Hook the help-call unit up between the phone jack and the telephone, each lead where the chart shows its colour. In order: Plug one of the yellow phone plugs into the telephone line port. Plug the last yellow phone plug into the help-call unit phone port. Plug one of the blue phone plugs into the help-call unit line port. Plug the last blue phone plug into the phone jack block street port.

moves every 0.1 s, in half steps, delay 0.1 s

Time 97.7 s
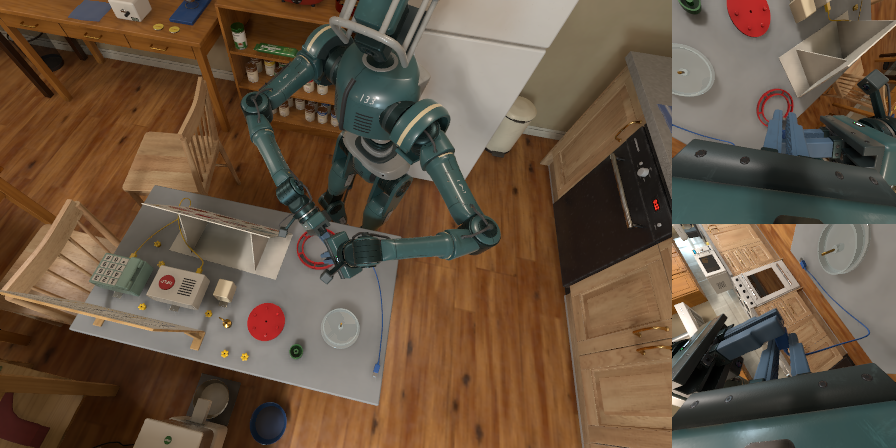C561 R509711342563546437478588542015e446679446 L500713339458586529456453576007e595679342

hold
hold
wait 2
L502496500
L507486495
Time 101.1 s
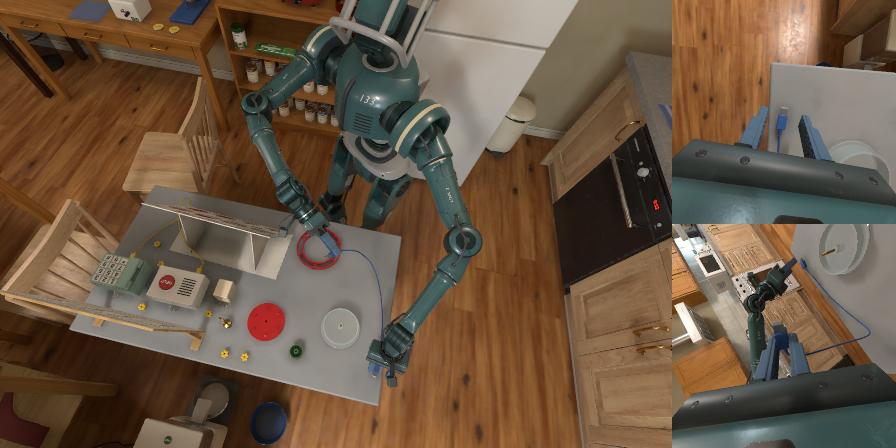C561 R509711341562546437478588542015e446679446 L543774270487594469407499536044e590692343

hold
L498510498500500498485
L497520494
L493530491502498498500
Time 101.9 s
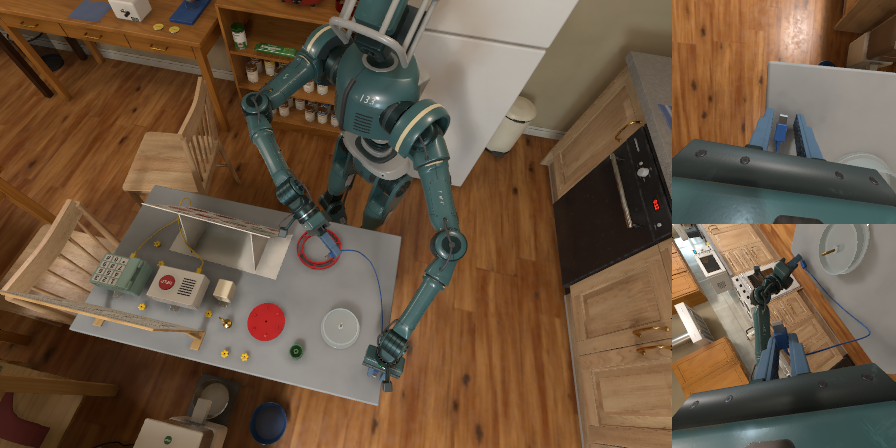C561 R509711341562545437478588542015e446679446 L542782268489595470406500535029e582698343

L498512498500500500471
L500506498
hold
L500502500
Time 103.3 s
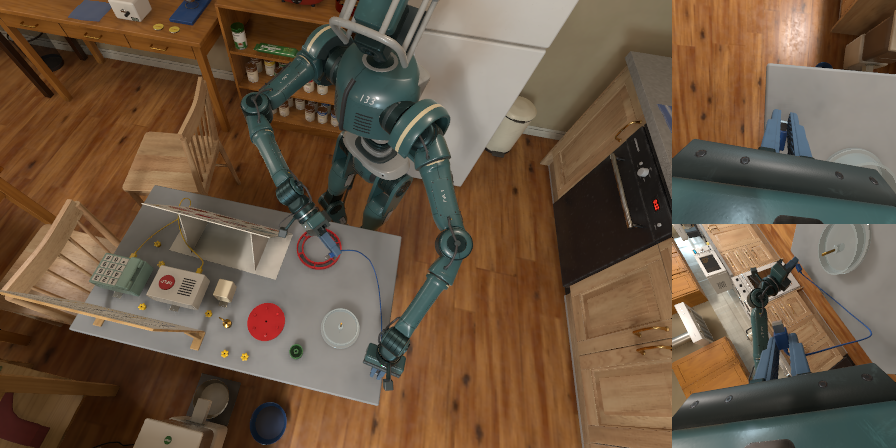C561 R509711341563545437478588542015e446679446 L542776269487594469407499536010e588694343

L508408551492514519500
L508406555491514521500
L508404555492514519500
R498498502 L508402555490514519500
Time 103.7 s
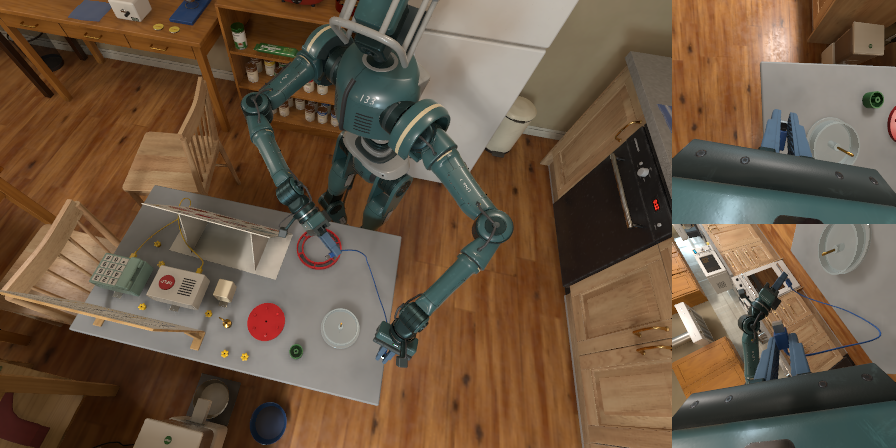C561 R509711341563545437478588542015e446679446 L543756280472589464411490545010e608677348

R493490511502500504500 L510404555489514521500
R483478524503498508500 L510404555491514521500e554424555
R471462539506498515500 L510402555492514519500
R464452552510498519500 L508402555490514519500
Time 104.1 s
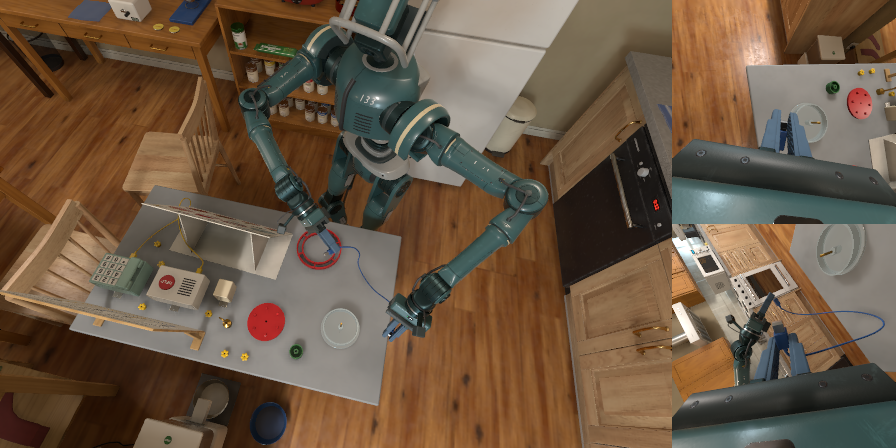C561 R508709344561548437475587542015e444675447 L545735292456581461418482555010e621659358

R457444559512496521500 L510402555489514521500
R454442563511496523500 L510402555489514521500
R457442561511496523500 L510402555489516521500
R461446556510496521500 L510402555490516519500
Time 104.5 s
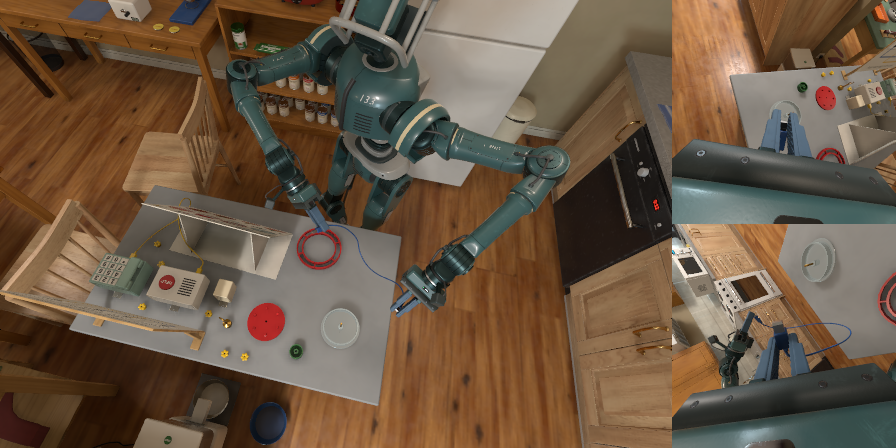C561 R499697356554561442461579548015e437657456 L547714304441570460428475564010e631648374

R471458543508496517500 L508408551490514519500
R478470530507498511500 L509416547492512517500e534536566
R488486517 L506432537494510515500
R497496506502500502500 L505452525495508509500
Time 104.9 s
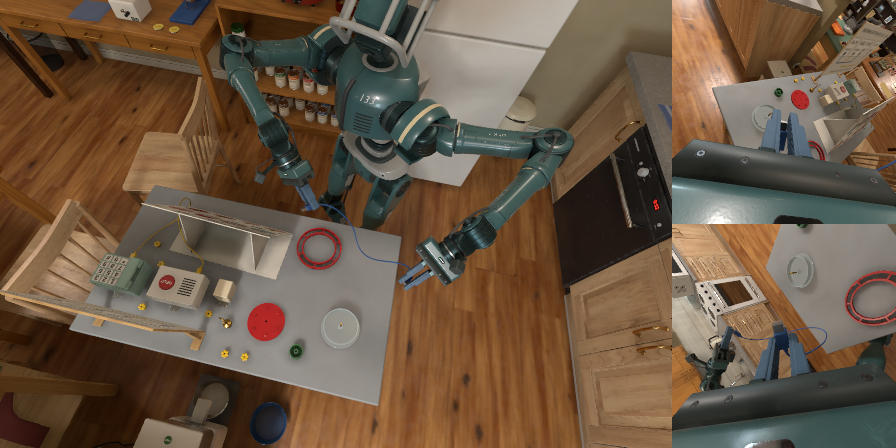C561 R492688366546571447450570551015e435645463 L549694316428559462438471573010e640653391

L503476512497504506500
hold
hold
L498498498
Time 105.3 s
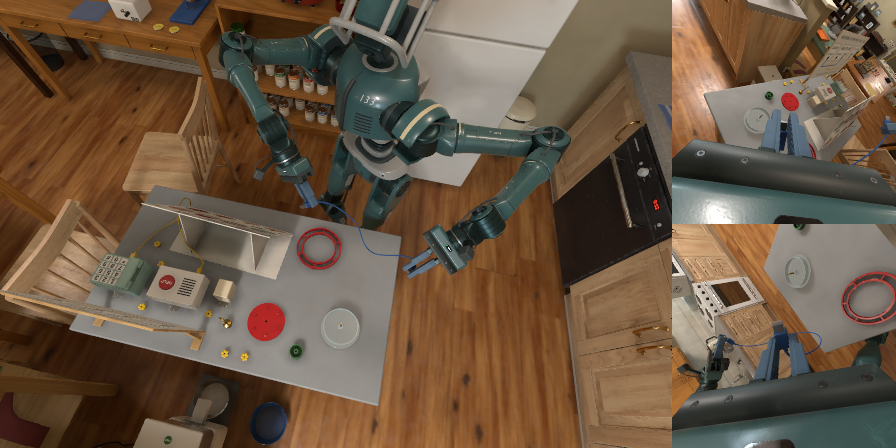C561 R492687367546572448450569552015e435645464 L550688319424554464442470576010e642656395

hold
hold
hold
hold
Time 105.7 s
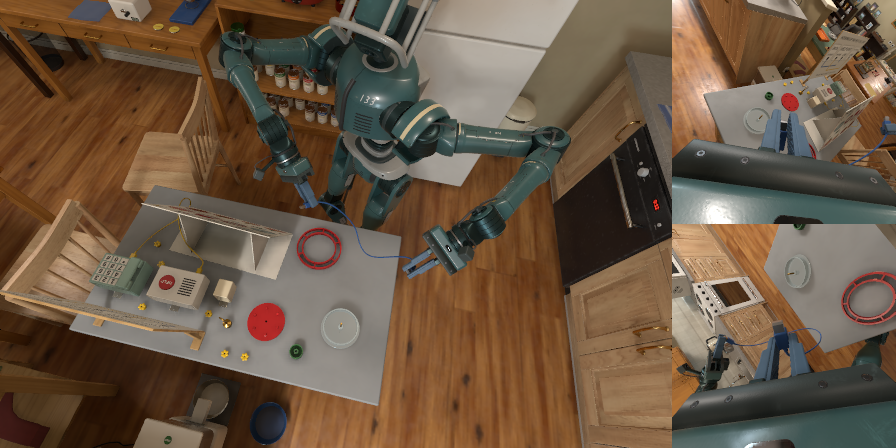C561 R492687367546572448450569552015e435645464 L550688319424554464442470576010e642656395

hold
hold
hold
hold
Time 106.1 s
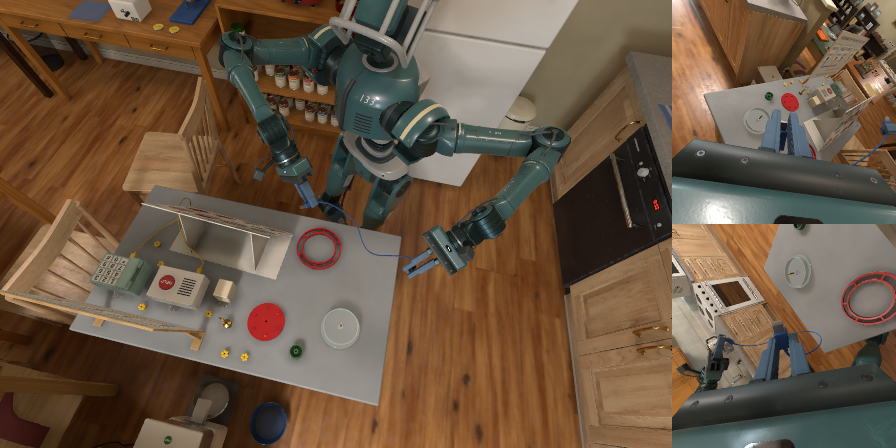C561 R492687367546572448450569552015e435645464 L550688319424554464442470576010e642656395

B500498504
B501495510
B501491516
B502487522
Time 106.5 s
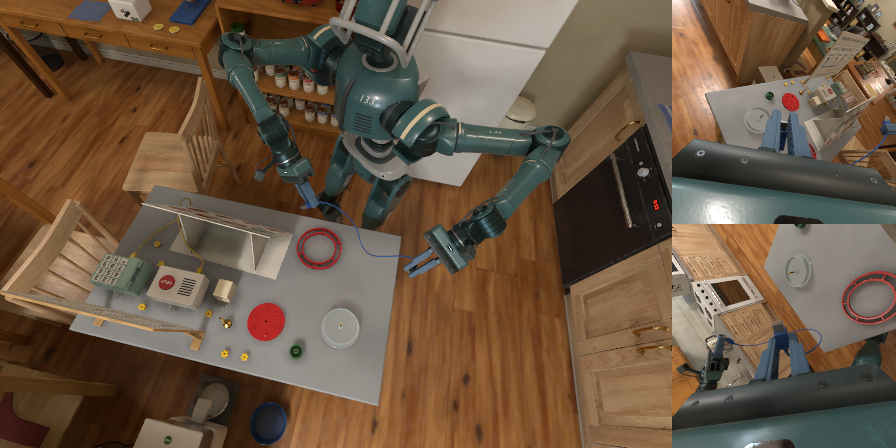C561 R492687367546572448449569551015e434645463 L551688320425554463441470575010e642656397

B502484528
B503481534
B503479539
B504476545
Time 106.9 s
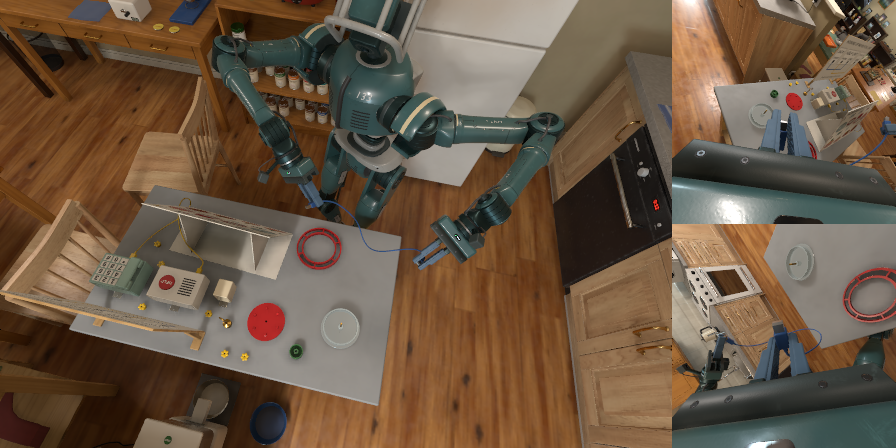C561 R496687368550572452445569547015e430645459 L558688326428554456435470570010e642656410

B505473550
B505470554
R498500500 L500500500 B505468558
B506467561
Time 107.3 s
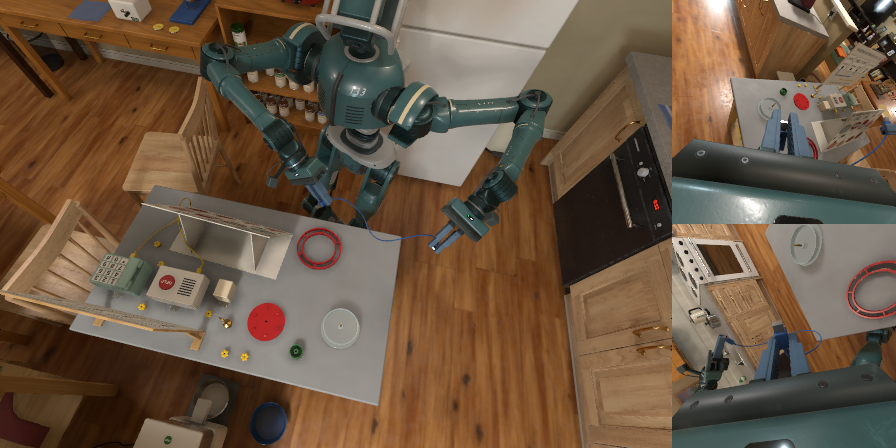C561 R502687370557572461438569538015e423645450 L570688337435554446425470559010e641656433

B507465564
B507464567
B507463568
B507462570
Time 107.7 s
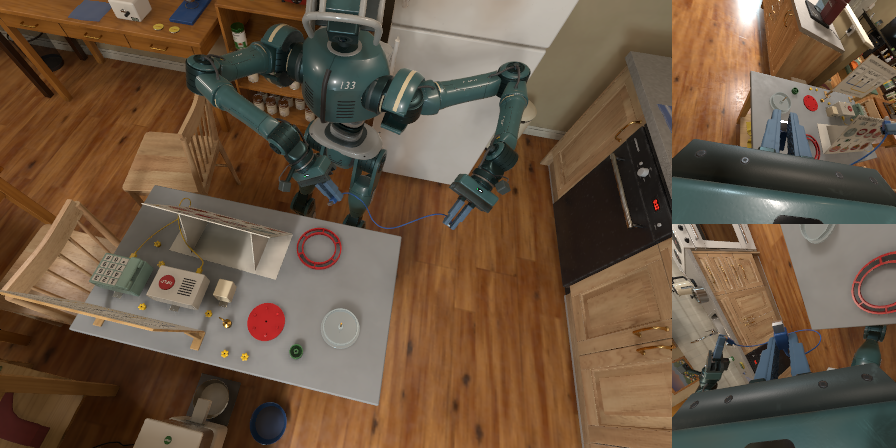C561 R510687373563572472432569525015e417645437 L583688355447554435415470544010e633656463

B507462570
B507462570
B507462570
B507463569
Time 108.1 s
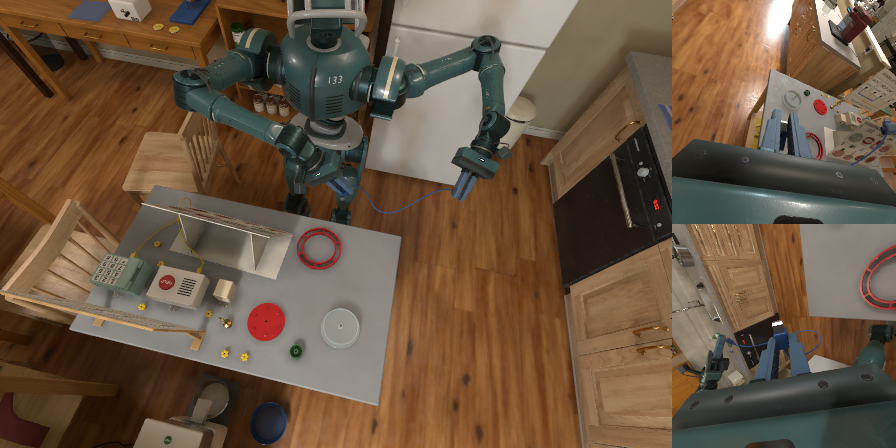C561 R517687379568572486429569510015e413645421 L592688377462554425408470525010e619656493

B507464567
B506465565
B506465563
B506467559
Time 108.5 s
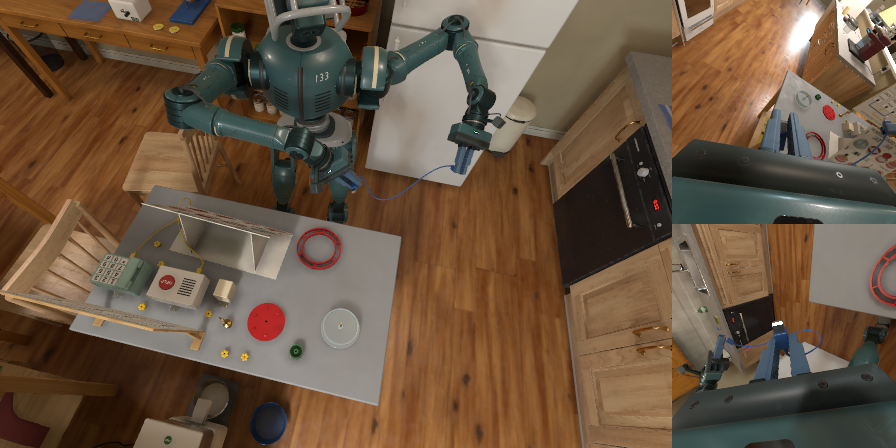C561 R523687386569572501428569495015e412645406 L597688399478554419405470505010e599656519

B505470555
B505473551
B504475546
B504477542
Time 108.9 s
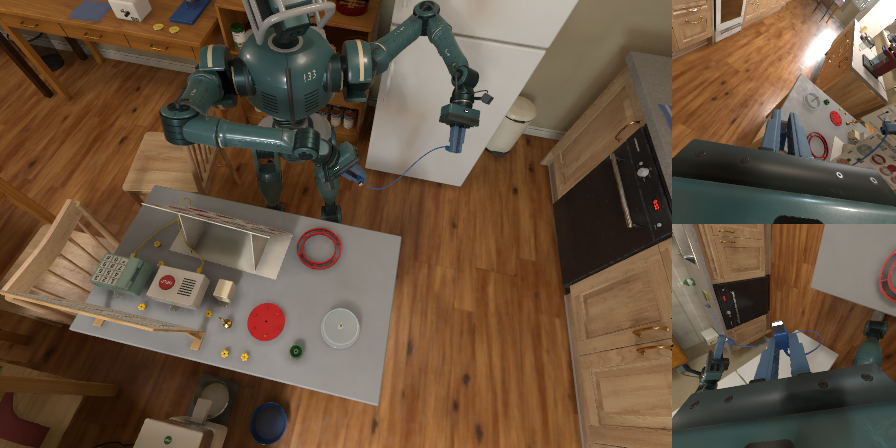C561 R526687393568572512430569483015e414645394 L597688419493554416405470489010e579656536

B503480536
B502484530
B502487524
B501490519
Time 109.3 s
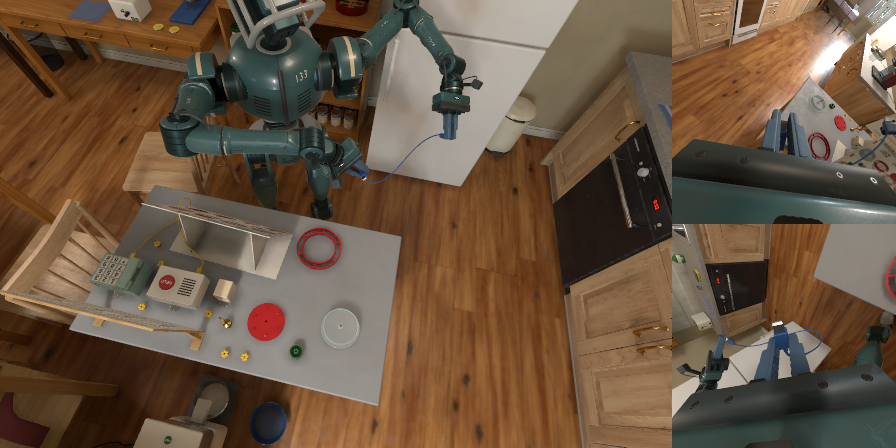C561 R528687397566572520432569475015e416645385 L595688431502554416407470478010e564656546

B501493513
hold
hold
hold
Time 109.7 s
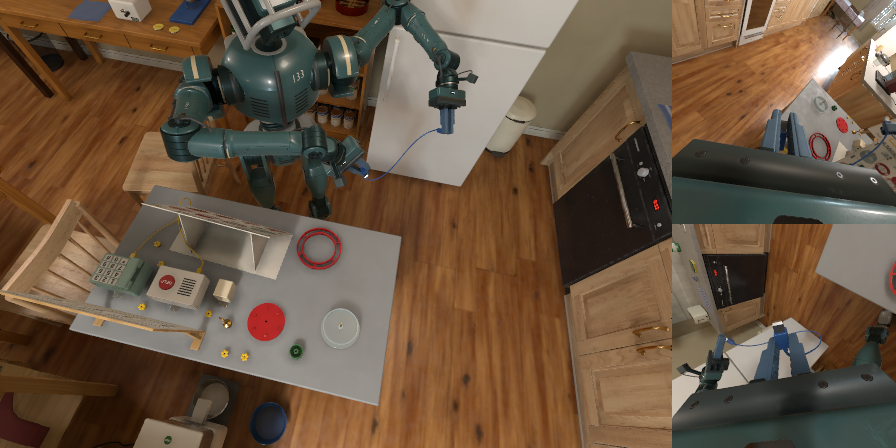C561 R528687399566572523433569472015e417645383 L595688436506554416408470474010e558656549

hold
hold
hold
hold
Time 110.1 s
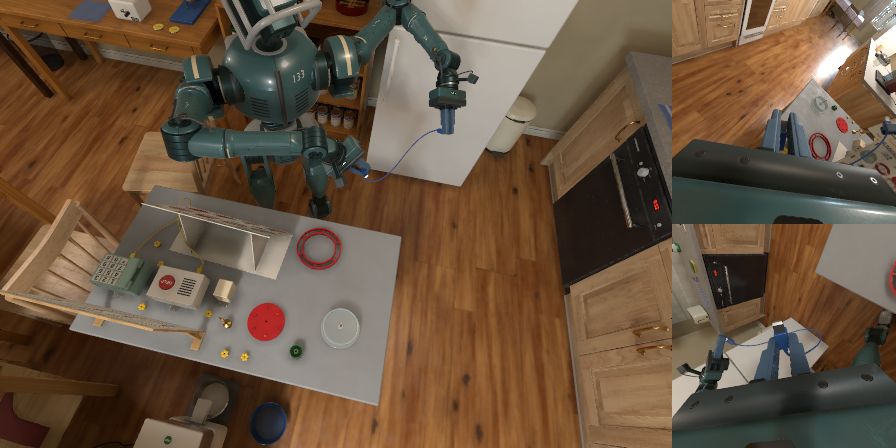C561 R529687399565572523433569473015e417645383 L595688435505554416408470475010e559656549

hold
hold
hold
R486502486496500502500 L490498485500502502500
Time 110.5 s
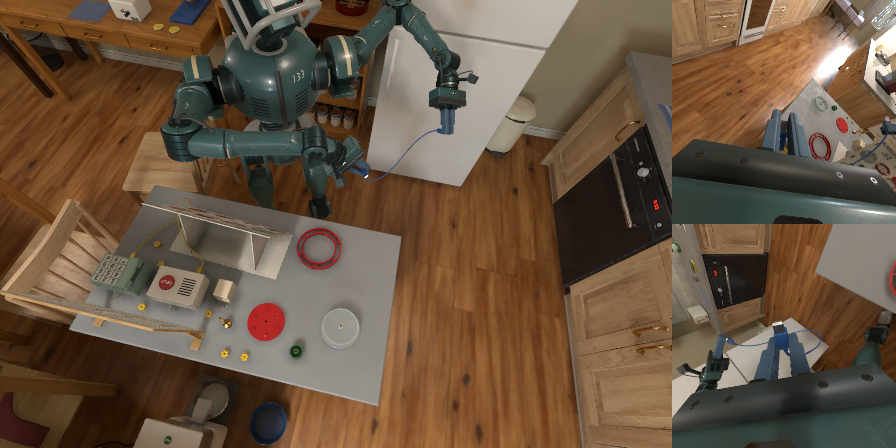C561 R529687399565572523433569473015e417645383 L595688435505554416408470475010e558656549

R467504470491502505500 L476494465499502506500
R445508451487502507500 L460492443501504510500
R431510439485502508500 L450488428501506512500
R420510428480502512500 L444486415500508514500
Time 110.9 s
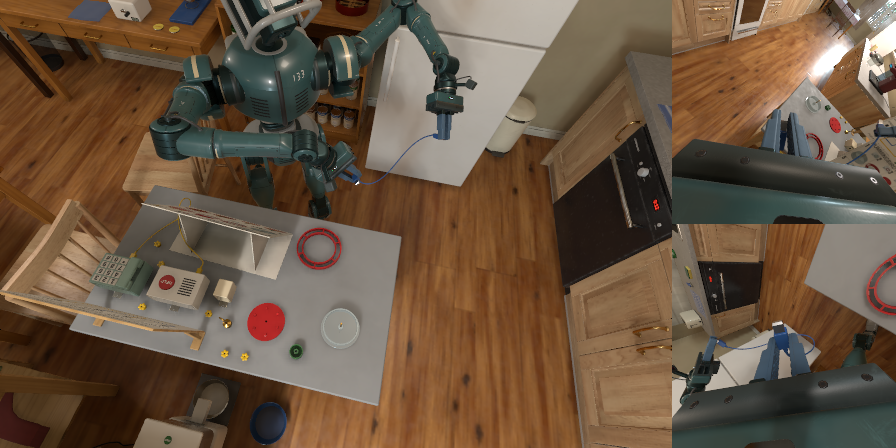C561 R520688391563576516431565468015e412643382 L589687426500554416409465477010e563653545

R416512424478502514500 L440486410500506514500
R416512424479502512500 L440486410500506514500e557496422
R414512423480502512500 L438484410500508514500e560518416
R415510422479502512500 L438484408500508514500e561540407
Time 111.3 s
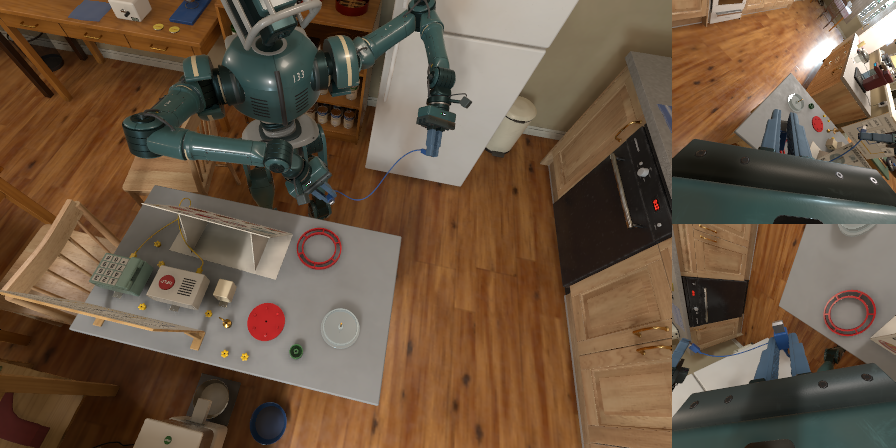C561 R502691374557582503425553460015e398642382 L576684406490555417413455481010e575649529

R415512422479502512500 L438486408500508516500e562578397
R418510426480504512500 L442486413498506516500e553616387
R424508431480504512500 L449482420498504514500
R422508430479502512500 L447484417498504514500
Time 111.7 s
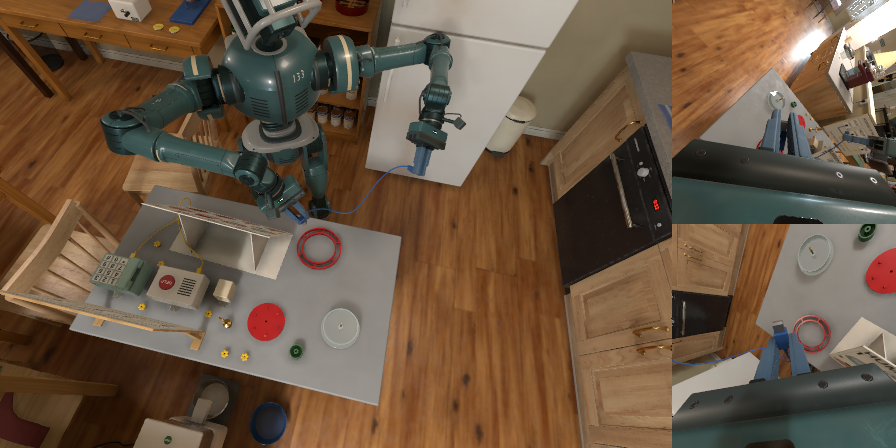C561 R483693358549586488420540455015e385642384 L563681387479553418417446486010e588666507

R416510426479502512500 L442484413498506514500
R413512421481504510500 L436484408500508514500
R414512423481504510500e458506515 L434482408500508514500
R415518438485506508500 L434482408500508514500
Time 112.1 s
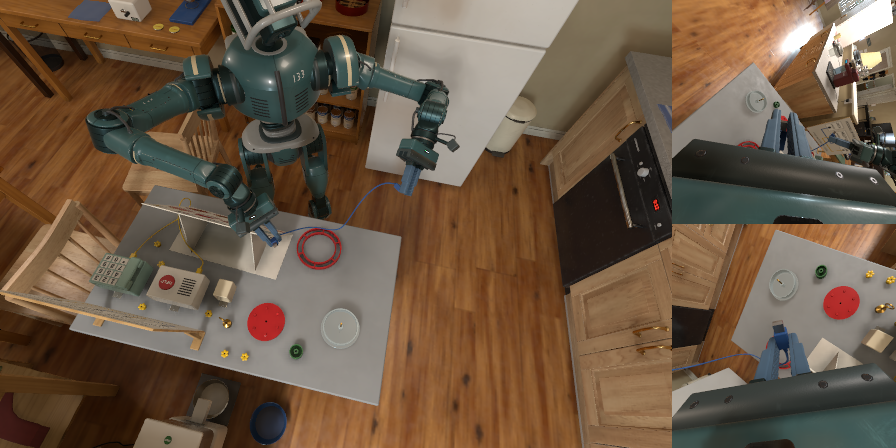C561 R465695341542587474417526451015e375644387 L550677367470550419423437490010e588687477

R413526454493510507500 L438484410500506516500
R409542471506514503500 L438484410498506516500
R409554487514518498500 L438484408498508514500
R409562499521522494500 L438484408500508514500e453482418
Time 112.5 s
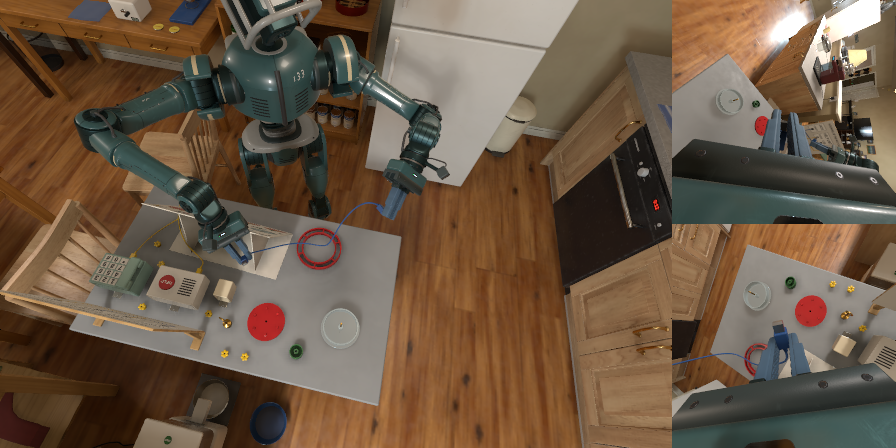C561 R446703332537588469412522458015e365648391 L537674347460546421430429493010e579690452

R409564505525522493500 L438484410500506516500e451476424
R409564507525522493500 L439486422498506518500
R411564508525524495500e461528528 L435490440498508520500
R411566508525524495500e464524528 L432496462499508524500
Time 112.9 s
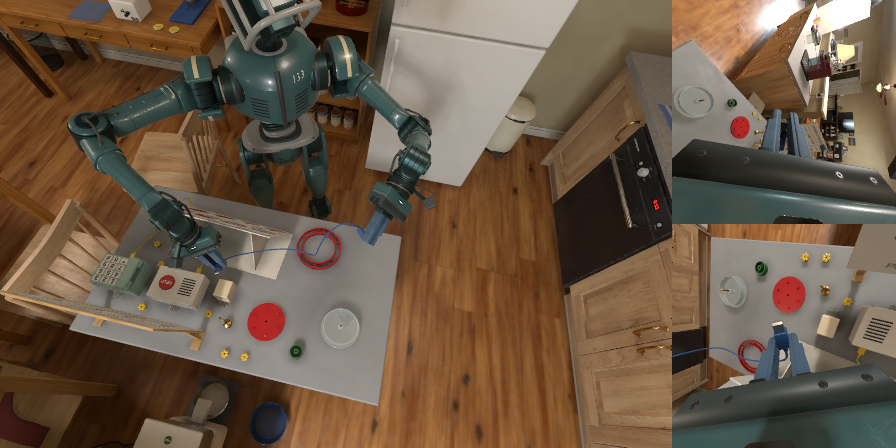C561 R426717333537590479408533478015e354656396 L523671329450541424439421497010e568686435

R411564508525522493500 L430500482499508528500
R411564508525522493500 L426506497498510530500
R409564507525522495500 L423508505498510530500
R412562512524522499500 L421508507498510530500
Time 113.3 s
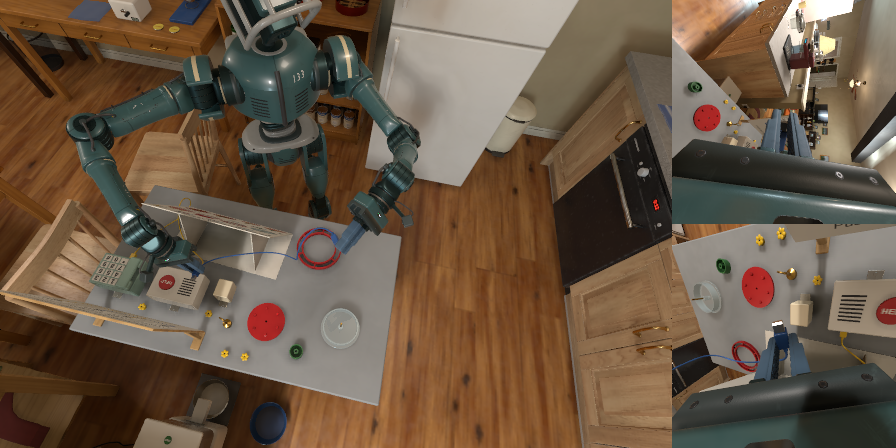C561 R406731334539591490408540501015e347663402 L506671326438529428457410501010e560691429

R417562522524520503500 L423508507498512530500
R425560540521514509500 L422506509498512530500
R433558559520506516500 L422506509498510530500
R439558575521502525500 L422506509498510530500
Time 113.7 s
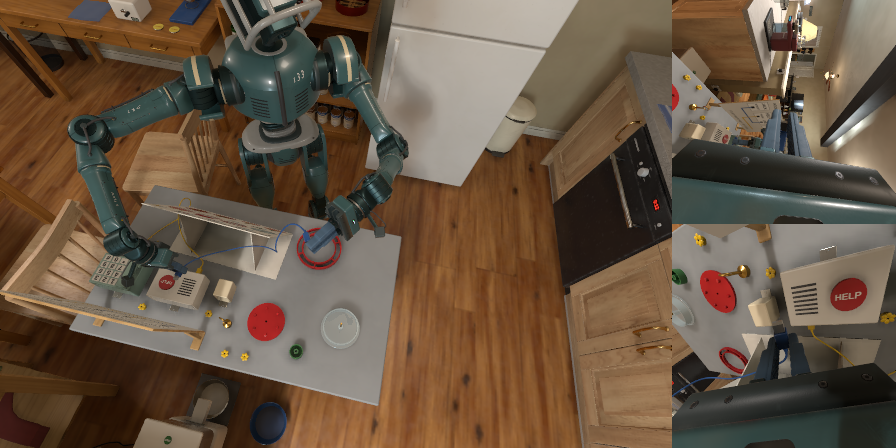C561 R389744340535594501408535519015e344667405 L489673327427513433478403505010e552699427

R444556586521500531500 L425506507500512530500
R450554583521498531500 L427506507500512530500
R455556577519496528500 L425508507498510530500
R464560562514496522500e497520506 L427508507499510528500e464522500
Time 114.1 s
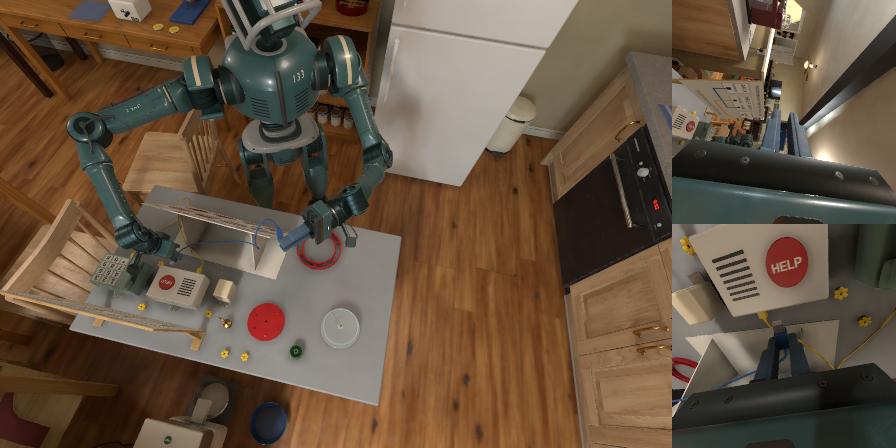C561 R377757358515598516403511523015e340669410 L472674329421495439501400506010e541708426

R475564541508498515500 L433506506499510526500e431534502
R485560522505500509500 L447504506499508522500
R495554507 L459506503500504516500
R500540502 L478502501501502508500
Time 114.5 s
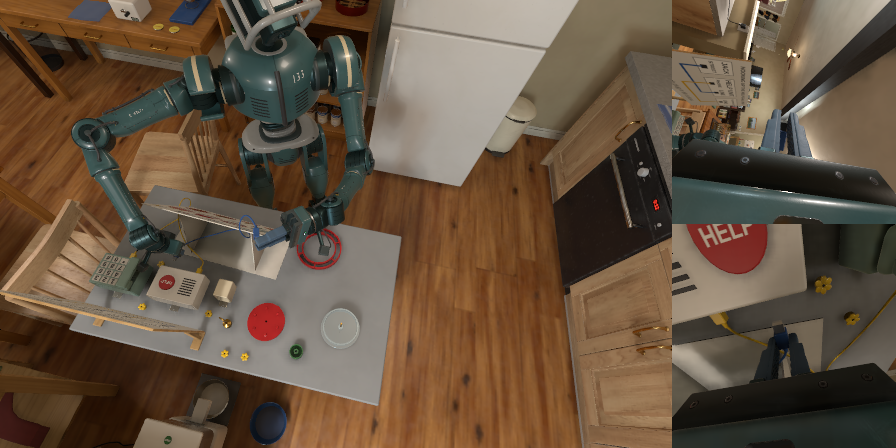C561 R372771366504597522402499522015e341673409 L459675330419480445520402506010e527715426

R500524500
R500514500 L500500502
R500508500
hold
